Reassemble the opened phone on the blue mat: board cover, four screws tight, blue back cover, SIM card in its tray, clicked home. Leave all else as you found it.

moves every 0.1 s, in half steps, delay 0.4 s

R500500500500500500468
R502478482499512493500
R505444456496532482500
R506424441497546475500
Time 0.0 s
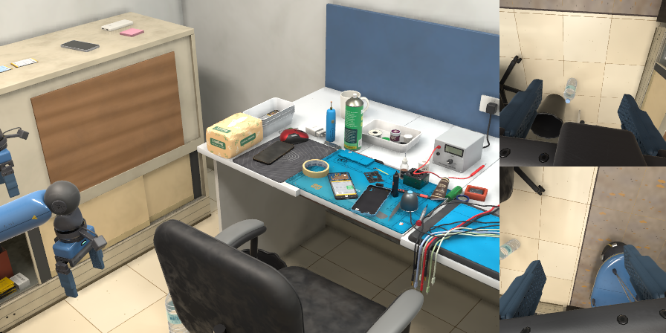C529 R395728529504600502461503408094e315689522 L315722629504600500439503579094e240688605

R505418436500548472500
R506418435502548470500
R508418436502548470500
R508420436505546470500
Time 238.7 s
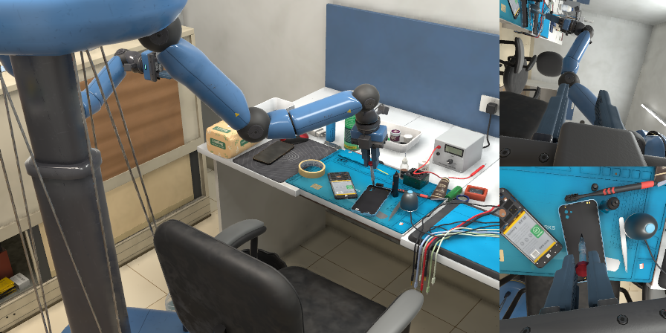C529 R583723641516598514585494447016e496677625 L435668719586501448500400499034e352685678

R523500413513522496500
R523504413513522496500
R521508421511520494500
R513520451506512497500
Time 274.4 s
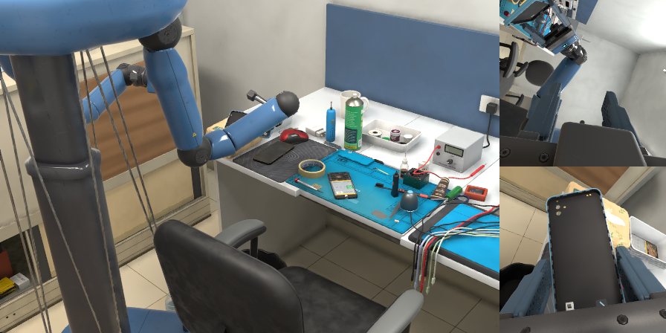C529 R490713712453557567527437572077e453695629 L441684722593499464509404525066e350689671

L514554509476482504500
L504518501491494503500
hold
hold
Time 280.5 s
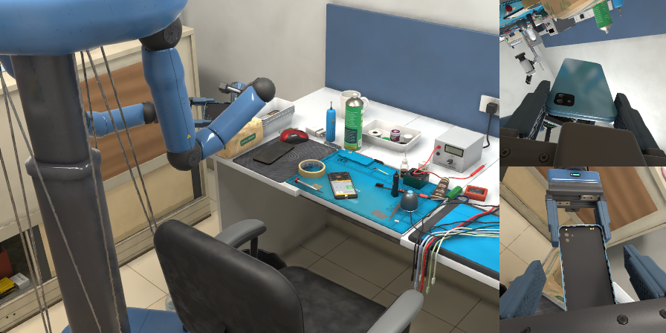C529 R468700713443550566506423564094e445696624 L460709726599498488511465593076e357687671

L499500499412502510500
L499498499484500501500
L500498500562498492500
L500500500596498490500
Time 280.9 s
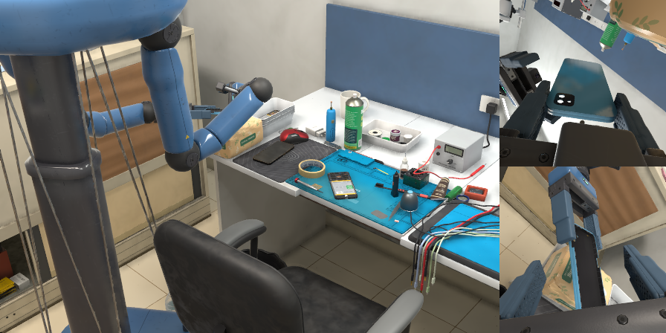C529 R468700714443550566506423564094e445696624 L460710726599499488511542590076e357687670

R500500500 L500500500603500488500
L500500500603500488500
L500498500602498487500
L499498499602498487500
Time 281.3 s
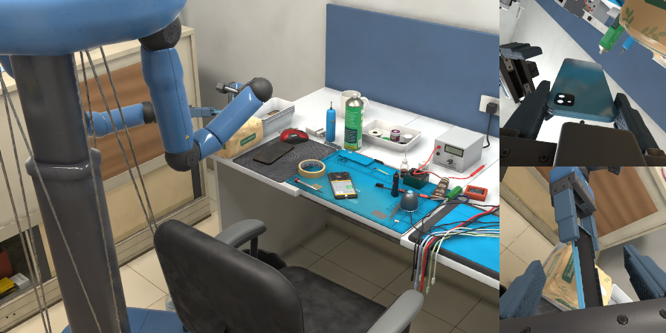C529 R468700713443550566506423564094e445696624 L460709726599499488512518598076e357688670

L499500499603498488500
L500500500603498488500
L500500500601500488500
L500498500601500488500
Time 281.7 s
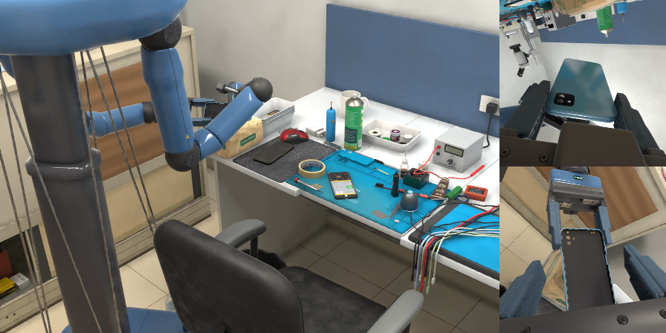C529 R468700714443550566506423564094e445696624 L460709726599498488509443582076e357687670

L500498500603498488500
L500500500603498488500
L501500499602498487500
L500498500602498487500
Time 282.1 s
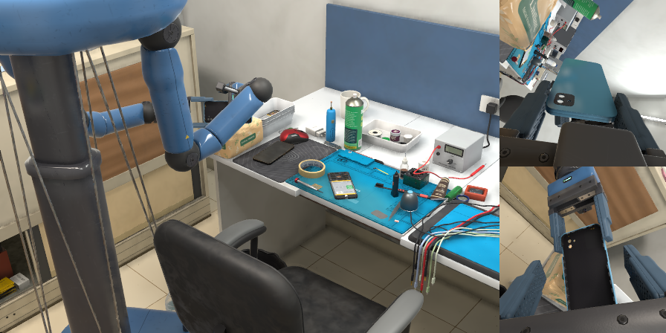C529 R468700714443550566506423564094e445696624 L460709726599498488501402518076e357687671

L500500500602498490500
L500500500602498490500
L499500499603500488500
L499500499603500488500
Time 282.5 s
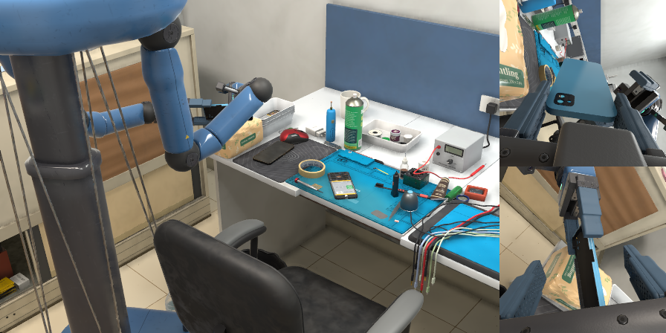C529 R468700714443550566506423564094e445696624 L460709726599498488492418443076e357687670

L500498500602498487500
L500498500602498487500
L500500500601498488500
L500500500603498488500
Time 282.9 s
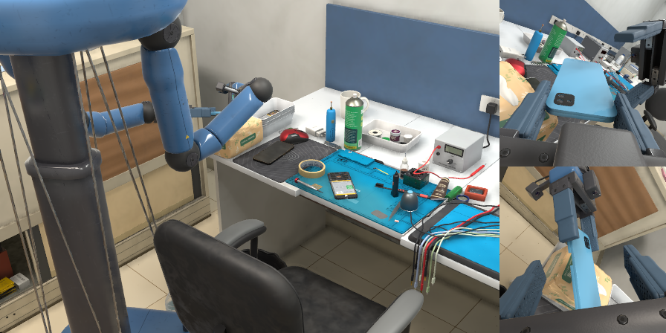C529 R468700714443550566506423564094e445696624 L460709726599499488488483402076e357687670

L500500500596498490500
L500500500558500493500
L500500500520500497500
L500498500
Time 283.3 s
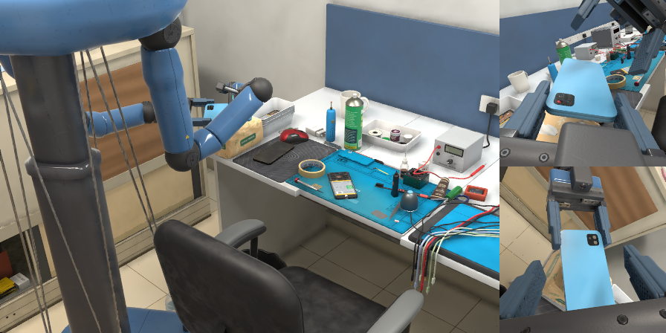C529 R468700714443550566506423564094e445696624 L460709726599498488491557419076e357687670

hold
R500502503
R501512516
R504524530
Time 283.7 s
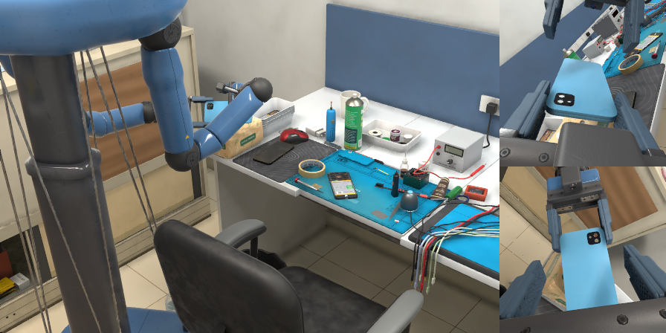C529 R468700714443550566506423564094e445696624 L460709726599499488494577437076e357687670

R504528535
R505528534
R503522525
R501514516
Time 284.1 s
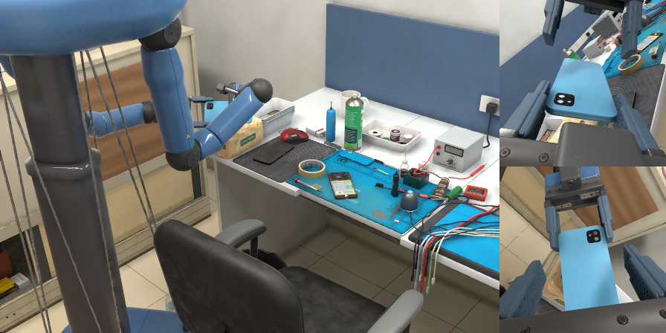C529 R468703717443550566506423564094e446696625 L460709726599499488494577436076e357687670

R501506507
hold
hold
R500500500500502500497
